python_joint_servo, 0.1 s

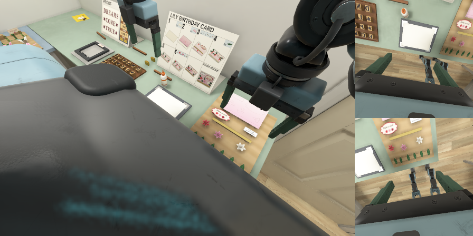R joints 118 7 -77 103 -79 102 -82, 363 39 305, 0 0 -100, 0 -100 0, 110. L joints 9 120 15 112 118 -82 27, 389 422 316, 0 0 -100, 0 -100 0, 110. Torso joints 460. Base. Head 42 57. Camera 132 47 557, 40 36 -84, 67 -74 0
right.servo_j([2.055, 0.119, -1.344, 1.790, -1.380, 1.776, -1.435])
right.gripper.move(0.110)
left.servo_j([0.160, 2.089, 0.260, 1.963, 2.062, -1.422, 0.473])
left.gripper.move(0.110)
torso.move(0.460)
base.move(0.000, 0.000, 0.000)
head.move(0.732, 0.998)

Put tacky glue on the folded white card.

right.servo_j([2.055, 0.122, -1.343, 1.794, -1.379, 1.775, -1.434])
left.servo_j([0.161, 2.090, 0.261, 1.965, 2.063, -1.422, 0.476])
base.move(-0.007, 0.030, 0.012)
